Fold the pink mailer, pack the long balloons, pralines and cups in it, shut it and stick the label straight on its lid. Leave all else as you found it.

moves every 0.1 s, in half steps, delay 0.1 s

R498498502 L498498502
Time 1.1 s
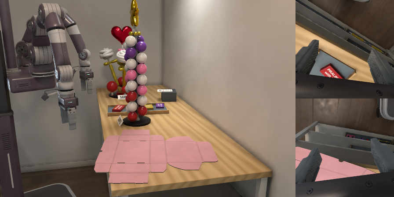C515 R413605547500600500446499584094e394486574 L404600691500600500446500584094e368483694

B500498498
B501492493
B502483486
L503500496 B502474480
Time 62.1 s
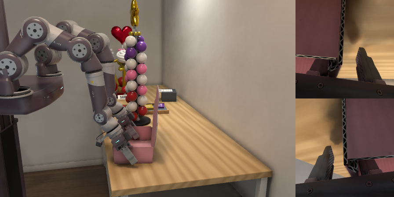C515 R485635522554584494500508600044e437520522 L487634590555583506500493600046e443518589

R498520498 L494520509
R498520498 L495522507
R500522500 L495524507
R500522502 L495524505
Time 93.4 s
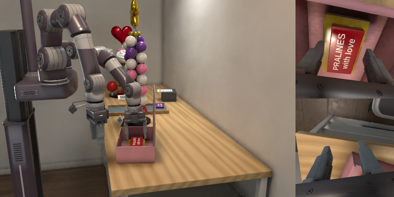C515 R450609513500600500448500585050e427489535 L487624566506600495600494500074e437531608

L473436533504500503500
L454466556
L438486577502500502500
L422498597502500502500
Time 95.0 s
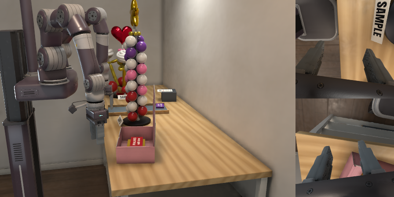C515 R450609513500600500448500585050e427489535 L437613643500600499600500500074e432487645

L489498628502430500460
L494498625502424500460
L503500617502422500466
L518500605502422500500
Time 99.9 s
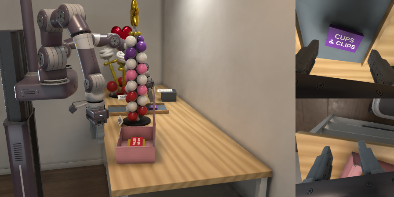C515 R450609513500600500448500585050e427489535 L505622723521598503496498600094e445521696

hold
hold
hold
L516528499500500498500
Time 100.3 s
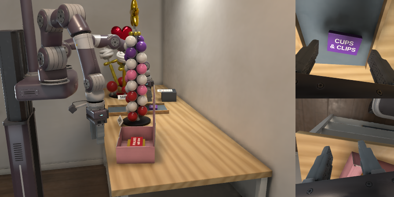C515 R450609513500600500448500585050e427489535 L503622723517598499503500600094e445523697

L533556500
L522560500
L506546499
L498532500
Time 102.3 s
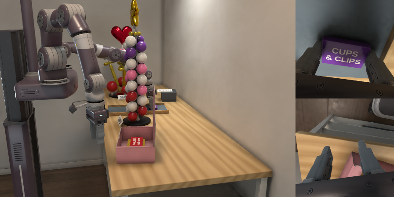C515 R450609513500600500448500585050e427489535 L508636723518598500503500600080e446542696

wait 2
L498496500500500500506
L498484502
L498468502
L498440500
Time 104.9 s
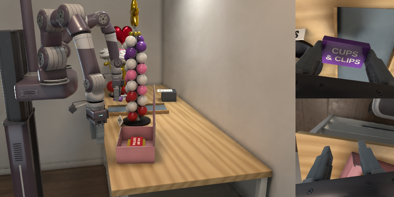C515 R450609513500600500448500585050e427489535 L449613694501600500504500600078e431490686

L441498419
L463498407
L484498395
L500498388
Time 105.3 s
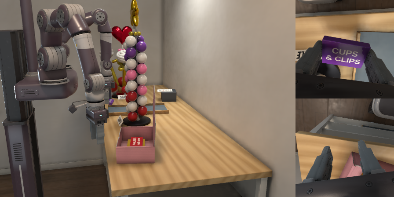C515 R450609513500600500448500585050e427489535 L438613675500600500504500600078e431487675

L509496382
L518494379
L526494379498500500500
L532494378
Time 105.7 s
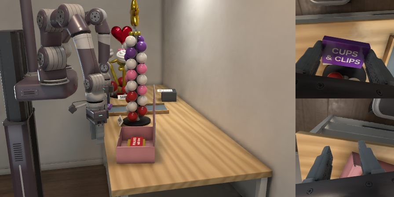C515 R450609513500600500448500585050e427489535 L440614649500600501504499600078e432487653

L538494379e495502409
L544496378
L550494383
L550498383
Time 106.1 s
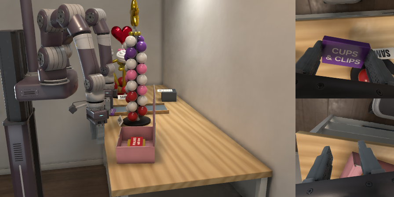C515 R450609513500600500448500585050e427489535 L448613623500600501504499600078e433488632

L555500385
L559500385
L562498384
L564498384
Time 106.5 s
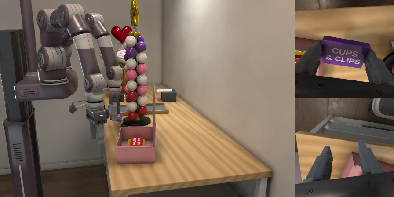C515 R450609513500600500448500585050e427489535 L461613597500600501503499600078e432495620

L569500389498500491500
L576500395497498485500
L572502404498496481500
L561508420498498481500
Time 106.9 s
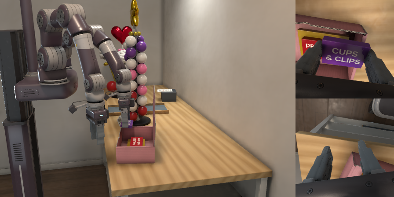C515 R450609513500600500448500585050e427489535 L476613574506600501502499600078e433509609

L546532442498498481500
L532556463497496483500
L516558483
L503546495497500493500
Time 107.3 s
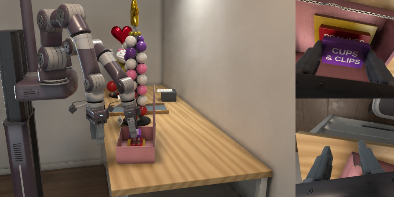C515 R450609513500600500448500585050e427489535 L485622563517599501500499600078e433526604

L500530500
L498518502
L498506502500500500500
hold
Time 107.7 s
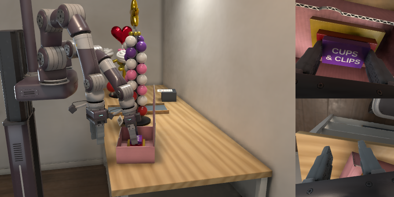C515 R450609513500600500448500585050e427489535 L485628563519598500500500600078e433533603

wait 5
L499496504
hold
L498498502
hold
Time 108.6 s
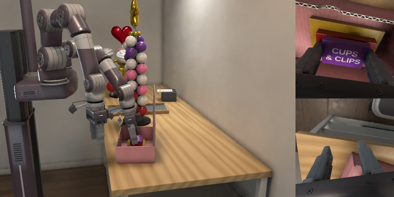C515 R450609513500600500448500585050e427489535 L485628563518598500500500600078e433533603

L498498502500500500516
hold
hold
hold
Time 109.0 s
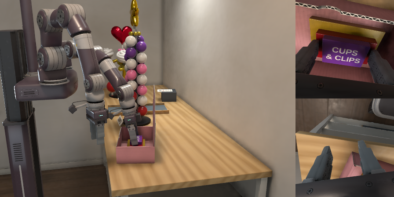C515 R450609513500600500448500585050e427489535 L485628563518598500500500600094e433534603

L496474501500498502500
L491432502499496506500
L487416514498494508500
L484430529500492510500
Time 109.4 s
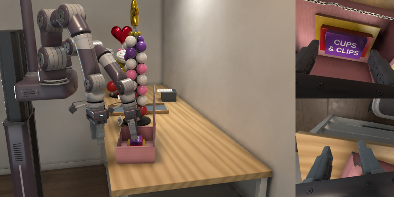C515 R450609513500600500448500585050e427489535 L485619563516599500498501600094e433528604

L479456553500492510500
L476474581500492510500
L472486600502494511460
L470492612502494511460
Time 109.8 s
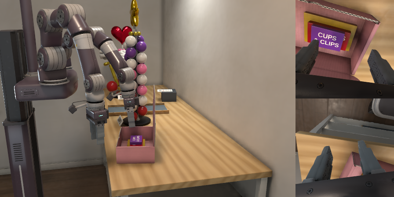C515 R450609513500600500448500585050e427489535 L480611576509600500492501600092e434511609

L466494620500492510473
L466494622500492512500
L471494594500494510500
L485498546
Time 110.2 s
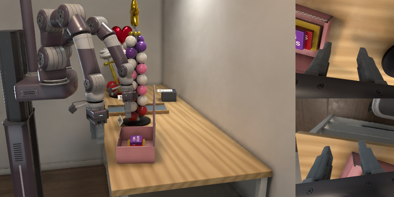C515 R450609513500600500448500585050e427489535 L474610601501600499487501599050e436499622

hold
hold
L498498502502500500500
hold
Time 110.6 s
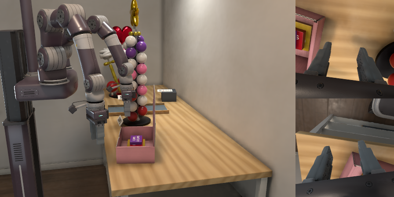C515 R450609512500600500448500585050e427489535 L473610604500600500486500599050e437497625

hold
B499497498
B498488493
B495476487
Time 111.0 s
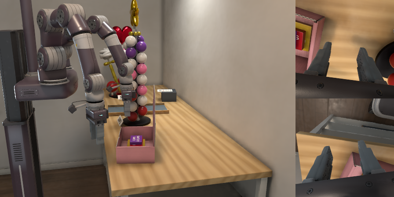C515 R450609512500600500448500586050e427489534 L473610603500600500487500599050e437497624

B492464480
B490454474
B488448471
B487445469
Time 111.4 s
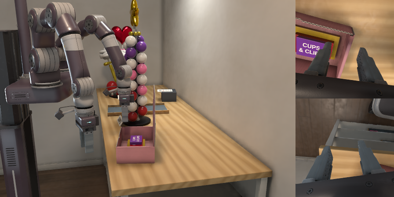C515 R442609489500600500454500589050e422489516 L472610578500600500493500600050e437497605

B487445469
B488448470
B490453474
B492463479
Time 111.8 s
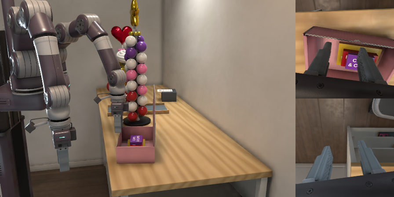C515 R430609458500600500463500593050e412489487 L467610544500600500503500600050e435497574

B494475485
B497487492
hold
hold
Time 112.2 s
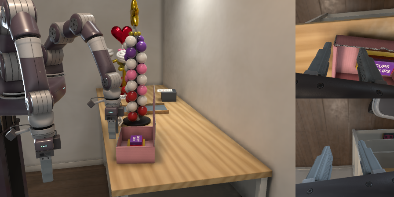C515 R424609446500600500466500594050e406489474 L464610531500600500506500600050e433497559

hold
hold
hold
hold
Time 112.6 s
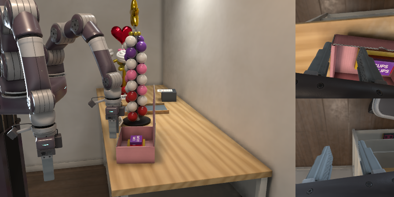C515 R424609447500600500466500594050e406489473 L465610532500600500506500600050e433497559

hold
hold
hold
R505496505 L500498510
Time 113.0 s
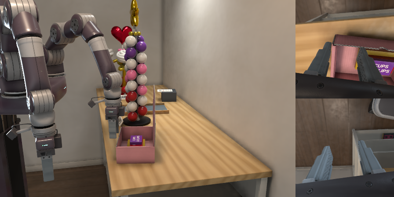C515 R424609447500600500466500594050e406489473 L465610532500600500506500600050e433497559

R545492529502506498500 L510496555496500499500
R588484558505510497500 L522492606493498496500
R610480575507512497500 L527490632491498496500
R614480575509514498500 L528492636491498496500
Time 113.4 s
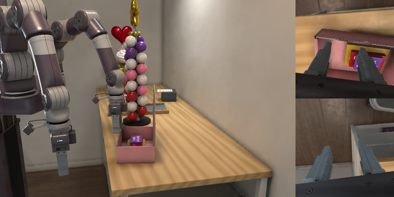C515 R437607455501600502471498596050e411488477 L468609547502600496506504600050e436494567

R610482573509512496500 L527492630493498496500
R610480571509512494500 L526490627495498497500
R610480571511512494500 L524490627495498495500
R612480573511512494500 L526490627495498495500
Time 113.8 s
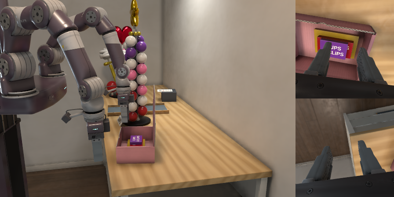C515 R461603470503600507480493598050e422489485 L474608575504599489505511599050e441489587

R612480573512514492500 L531484622495498497500
R612480573512514492500 L537478613495498497500
R612480571511512494500 L544472598495498495500
R612480571513512494500 L551468583495498495500
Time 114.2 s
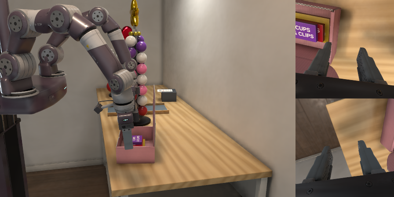C515 R486599486507599514489486598050e433493492 L482604600507598484504516599050e442488606

R610480571513512494500 L566468558495498495500
R603482567511512494500 L581472534495498497500
R565488541509508496500 L601472514495498497500
R522494514505502497500 L606474501495498495500
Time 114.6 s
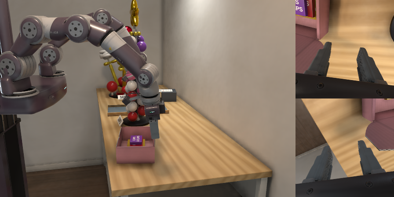C515 R508596500511597521497479598050e444500498 L498598612510597480503520598050e444490615

L568480497
R496498499 L519490498498500498500
L498496498
hold
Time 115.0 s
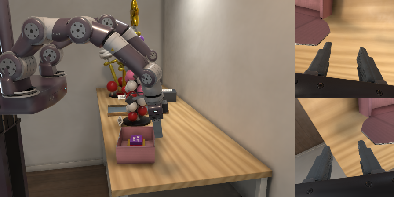C515 R509596501511597523497478597050e445501498 L510594611511597478502522597050e449496616

hold
hold
L498500498
L498500498
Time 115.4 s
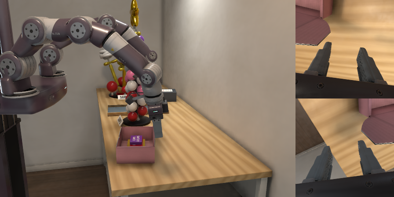C515 R509596501512597523497478597050e445501498 L510595611512597478503522597050e449496616

hold
hold
R495498513 L493498493
R489498526 L485498485
R473498525 L470498486
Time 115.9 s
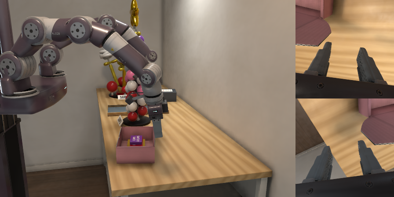C515 R509596502512597523497478597050e445501499 L510595610512597478503522597050e449496615

R458498518 L456498487
R443500519 L443500481
R437500528 L438500473
R439502541 L440502462
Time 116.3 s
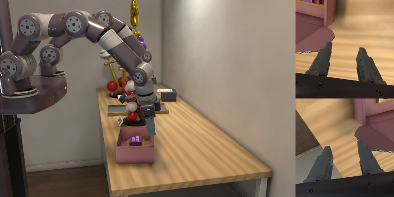C515 R501596506512597522497478598048e440496501 L502595608512597478503522598048e445490614

R447504551 L449504449
R461506566 L462504435
R479504567 L478502435
R498500522 L498500477
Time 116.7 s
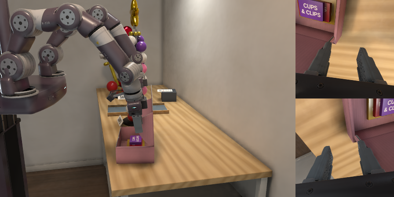C515 R490597517512597522497478598049e435491507 L491596597512597478503522598049e441486608

R510496469 L513496529
R517496446 L518496553
R519494445500502500500 L518496554500498500500
R520494459502508502500 L519494540500492502500
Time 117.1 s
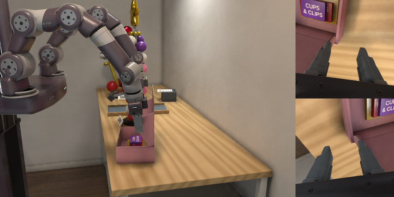C515 R492596515512597523497478597049e436491505 L493596599512597477503523597050e441486609

R521490478502516502500 L518492522497484504500
R519490485502520502500 L520490514497480504500
R522490494501518504500 L523490507499482504500
R536490523502512502500 L538490475500488502500
